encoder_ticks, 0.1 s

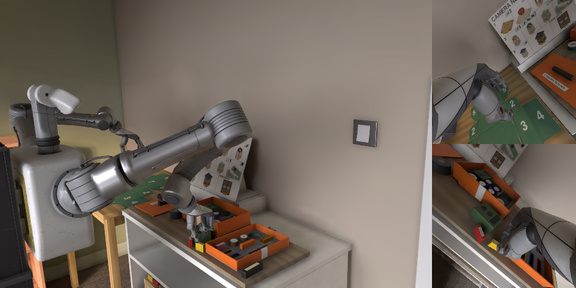R joints 107 59 -115 136 -136 59 -71, 469 -155 71, 0 0 -100, 99 15 0, 4, tips 16 36 134, 17 65 135, 7 47 78, -11 44 70. L joints 42 111 -44 119 90 -46 29, 549 523 235, 0 0 -100, -100 7 0, 54, tips 13 -16 134, 25 -86 135, 6 -86 135, -11 -87 131. Torso joints 628. Base. Camera -212 -1167 665, 59 78 -21, 79 -61 -4
3270,2714,740,3600,504,2719,1245,4,16,36,134,17,65,135,7,47,78,-11,44,70,2530,3309,1548,3404,3067,1524,2384,54,13,-16,134,25,-86,135,6,-86,135,-11,-87,131,628,0,0,2048

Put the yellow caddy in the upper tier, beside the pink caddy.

3270,2713,740,3598,505,2719,1245,9,16,33,135,17,68,136,7,47,80,-11,44,71,2530,3310,1549,3404,3067,1524,2384,54,13,-15,133,25,-86,135,6,-86,135,-11,-87,131,628,0,0,2048
